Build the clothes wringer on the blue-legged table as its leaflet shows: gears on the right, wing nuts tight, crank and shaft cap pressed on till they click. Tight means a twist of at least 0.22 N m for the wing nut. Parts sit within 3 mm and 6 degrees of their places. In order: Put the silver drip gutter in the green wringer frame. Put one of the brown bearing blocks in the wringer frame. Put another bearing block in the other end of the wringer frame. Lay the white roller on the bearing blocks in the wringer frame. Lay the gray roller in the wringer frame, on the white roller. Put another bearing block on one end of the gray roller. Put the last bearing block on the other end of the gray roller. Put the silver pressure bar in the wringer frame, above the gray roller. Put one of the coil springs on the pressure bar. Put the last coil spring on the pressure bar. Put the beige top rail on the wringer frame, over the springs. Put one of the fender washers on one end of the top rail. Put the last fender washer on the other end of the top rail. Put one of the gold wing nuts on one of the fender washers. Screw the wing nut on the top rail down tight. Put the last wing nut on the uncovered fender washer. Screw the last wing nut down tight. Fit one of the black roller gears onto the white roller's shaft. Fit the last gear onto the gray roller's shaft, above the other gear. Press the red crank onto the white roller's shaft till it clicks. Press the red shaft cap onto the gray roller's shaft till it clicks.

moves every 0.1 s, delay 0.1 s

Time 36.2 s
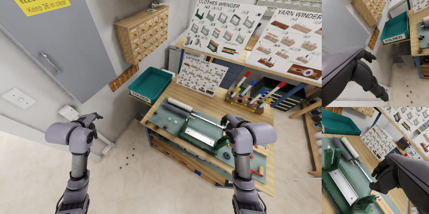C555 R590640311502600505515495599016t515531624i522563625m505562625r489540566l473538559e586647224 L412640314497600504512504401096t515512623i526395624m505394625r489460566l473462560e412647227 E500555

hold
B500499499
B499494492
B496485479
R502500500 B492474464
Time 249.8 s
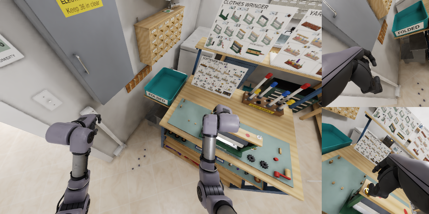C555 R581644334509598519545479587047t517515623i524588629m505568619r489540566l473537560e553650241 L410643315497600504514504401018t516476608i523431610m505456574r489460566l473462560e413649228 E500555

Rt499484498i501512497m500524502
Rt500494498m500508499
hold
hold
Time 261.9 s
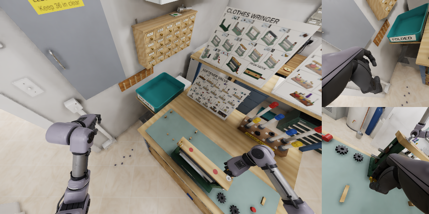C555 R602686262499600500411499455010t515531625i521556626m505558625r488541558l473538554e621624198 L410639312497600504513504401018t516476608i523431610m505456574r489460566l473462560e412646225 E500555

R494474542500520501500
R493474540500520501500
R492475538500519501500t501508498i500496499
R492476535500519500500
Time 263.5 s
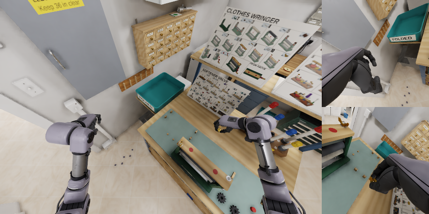C555 R589655314500600500423500564010t515531625i521556625m505557625r488543558l473539553e606633224 L411639312497600504513504401018t516476608i523431610m505456574r489460566l473462560e412646225 E500555

R495493516501520499500
R496493514501520499500
R496493513501520500500
R497494512501520500500
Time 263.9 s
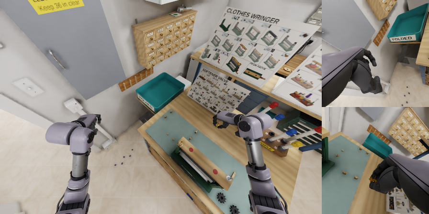C555 R587652321501600501445499583010t515531625i521556625m505557625r488543558l473539553e598638228 L410639312497600504513504401018t516476608i523431610m505456574r489460566l473462560e412646225 E500555

R498494512501519500500
R498494511501520499500
R498494510501520500500
R498494509500519500500
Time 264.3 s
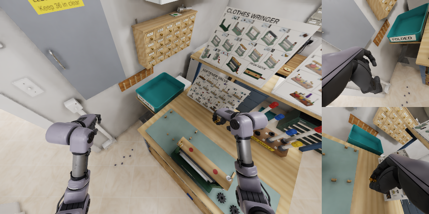C555 R586649326501600502471498596010t515531625i521556625m505557625r488543558l473539553e588641232 L411639312497600504513504401018t516476608i523431610m505456574r489460566l473462560e412646225 E500555

R499495509499519500500
R498495509500519500500
R497494509500519500500
R497494510499520500500
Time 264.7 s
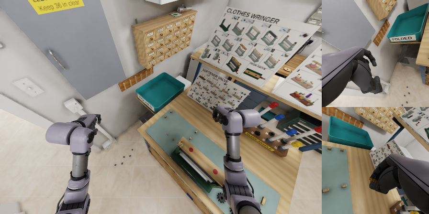C555 R585647329500600502499498600010t515531625i521556625m505557625r488543558l473539553e577643237 L410639312497600504513504401018t516476608i523431610m505456574r489460566l473462560e412646225 E500555

R496493512499520500500
R495492513500520500500
R495492514501519500500
R495491515501518499500
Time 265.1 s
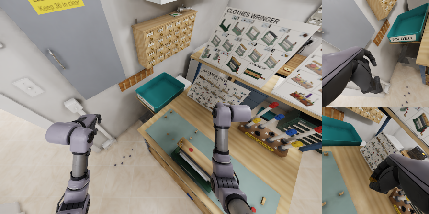C555 R584644334500600502528498596010t515531625i521556625m505557625r488543558l473539553e565642244 L410639312497600504513504401018t516476608i523431610m505456574r489460566l473462560e412646225 E500555

R495491514501515498500
R496494508501509499500
Rt502510498m500496499l500501499
hold
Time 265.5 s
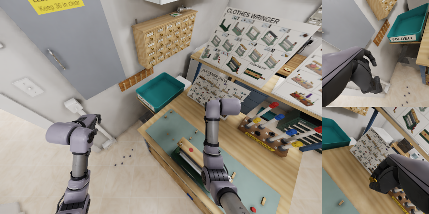C555 R582641339501600503547497588010t515531625i521556625m505557625r488543558l473539553e557638251 L410639312497600504513504401018t516476608i523431610m505456574r489460566l473462560e412646225 E500555

hold
Rt501507498i500496499m500497499l500500501 B499501500
Rr500499501 B494503497
Rl500499502 B484507491
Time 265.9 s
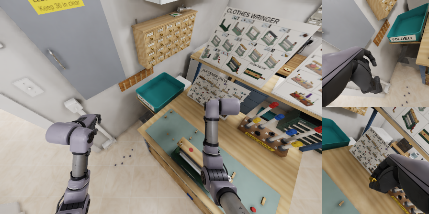C555 R582641339501600503548496588010t515532625i521556626m505558626r488543558l472540552e557638250 L410639312497600504513504401018t516476608i523431610m505456574r489460566l473462560e412646225 E500555

R500501499r500499501 B473511484
B462516479
B453520474
B445524470
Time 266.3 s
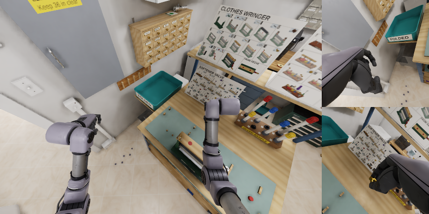C555 R582639340501600503548497587010t515532625i521556626m505558626r488541559l473539554e556637252 L411638315497600504512504401018t516476608i523431610m505456574r489460566l473462560e412644228 E500555

B441526467
B439528465
B439527465
B441526467
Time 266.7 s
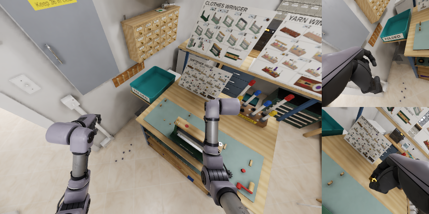C555 R586640340501600503548497588010t515532625i521556626m505558626r488541559l473539554e561638251 L415639313497600504513504401018t516476608i523431610m505456574r489460566l473462560e417645226 E500555

R500499500500500499500 B445524469
R500500500 B451522472
B460517477
B469513483
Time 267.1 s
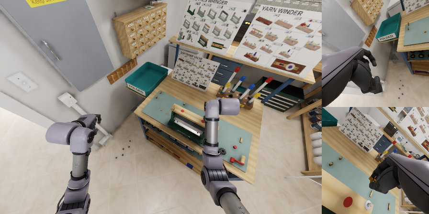C555 R581640339502600503548496588010t515532625i521556626m505558626r488541559l473539554e555637250 L410638312497600504512504401018t516476608i523431610m505456574r489460566l473462560e411644226 E500555

B480508489
hold
hold
hold
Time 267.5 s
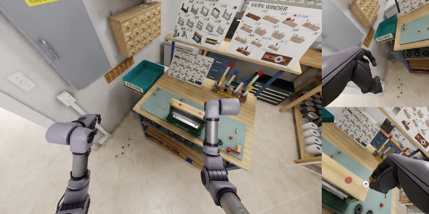C555 R583642339502600503547496588010t515532625i521556626m505558626r488541559l473539554e558639251 L411640311497600504513504401018t516476608i523431610m505456574r489460566l473462560e413647225 E500555

R501506501 B499500500
R502514502
R502518502
R500516501
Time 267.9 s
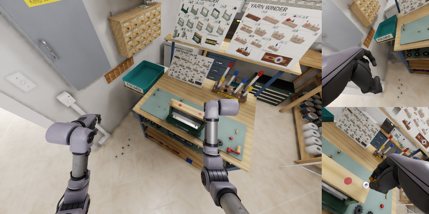C555 R583644340502600503547496588010t515532625i521556626m505558626r488541559l473539554e558640250 L411640311497600504513504401018t516476608i523431610m505456574r489460566l473462560e413647225 E500555

R500511500
hold
hold
hold
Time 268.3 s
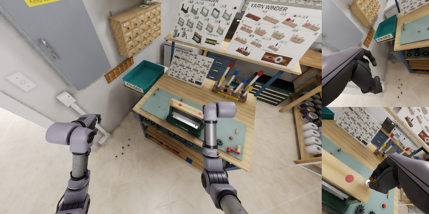C555 R583649340502600503547496588010t515532625i521556626m505558626r488541559l473539554e558641248 L411640312497600504513504401018t516476608i523431610m505456574r489460566l473462560e413647225 E500555

R499500502500500501500
R500501504500500502500
hold
R500500501
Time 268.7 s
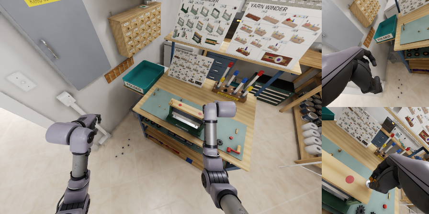C555 R583649341501600503547497588010t515532625i521556626m505558626r488541559l473539554e559641248 L411640312497600504513504401018t516476608i523431610m505456574r489460566l473462560e413647225 E500555

R499502500t500507498m500496498r500500501
R500505500
R500507500
R500506500
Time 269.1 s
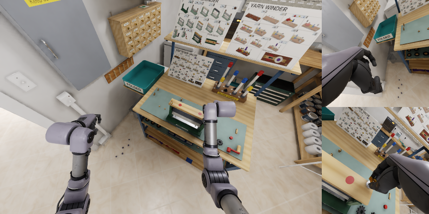C555 R583650341500600503547497588010t515531625i521556626m505557626r488541559l473539554e559641248 L411640312497600504513504401018t516476608i523431610m505456574r489460566l473462560e413647225 E500555

R500505500
Rt501508498
Rt501509498r500500499l500500499
hold
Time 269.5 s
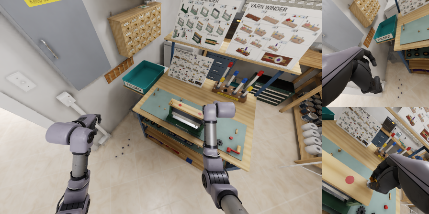C555 R583651342500600504547497588010t515531625i521556626m505557626r488541560l473539554e559641248 L411640312497600504513504401018t516476608i523431610m505456574r489460566l473462560e413647225 E500555

R499502499r500501498
R499497499m500495498l500501499
R499491499
R500492500
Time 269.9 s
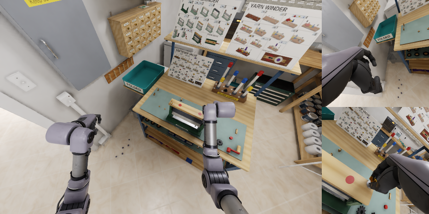C555 R583651341500600503547497588010t515532625i521556626m505558626r488542558l472539553e559641248 L411640312497600504513504401018t516476608i523431610m505456574r489460566l473462560e413647225 E500555

hold
R500499500
hold
hold
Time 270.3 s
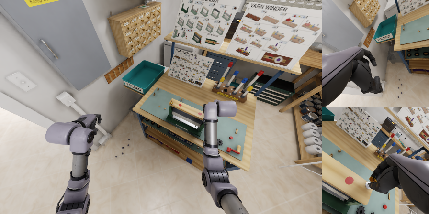C555 R583648341500600503547497588010t515532625i521556626m505558626r488542557l472540552e559641249 L411640312497600504513504401018t516476608i523431610m505456574r489460566l473462560e413647225 E500555

hold
R500502500502500500500
R499504499504500500500
R499506499
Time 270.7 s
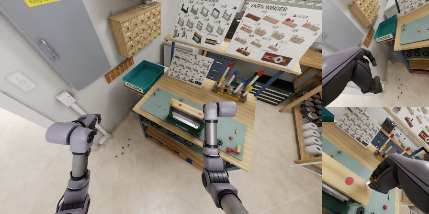C555 R583649341500600505547495588010t515532625i521556626m505558626r488542557l472540552e559641248 L411640312497600504513504401018t516476608i523431610m505456574r489460566l473462560e413647225 E500555

R500506500
R500506500
R500506500
hold
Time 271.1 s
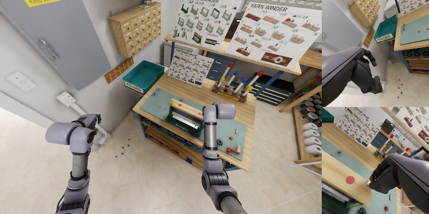C555 R583651341500600507547494588010t515532625i521556626m505557626r488542557l472540552e558642246 L411640312497600504513504401018t516476608i523431610m505456574r489460566l473462560e413647225 E500555

R500504500
hold
hold
R500496499
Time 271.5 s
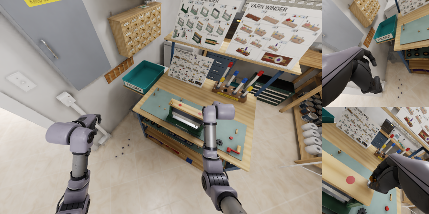C555 R583651341500600507547494588010t515532625i521556626m505557625r488542557l472540552e558642246 L411640312497600504513504401018t516476608i523431610m505456574r489460566l473462560e413647225 E500555

R500491499
R500491500
hold
hold
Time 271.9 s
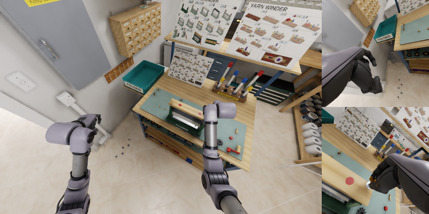C555 R583648341500600507547494588010t515532625i521556626m505557626r488542557l472540552e558642247 L411640312497600504513504401018t516476608i523431610m505456574r489460566l473462560e413647225 E500555

hold
R500502500502500500500
R500503499503500500500
R500505498
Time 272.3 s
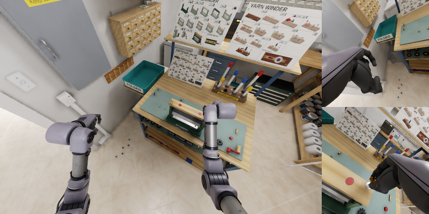C555 R583649341500600508547492588010t515532625i521556626m505557626r488542557l472540552e558642247 L411640312497600504513504401018t516476608i523431610m505456574r489460566l473462560e413647225 E500555

R500506500501500500500
R500507500
R500506500
R500504500
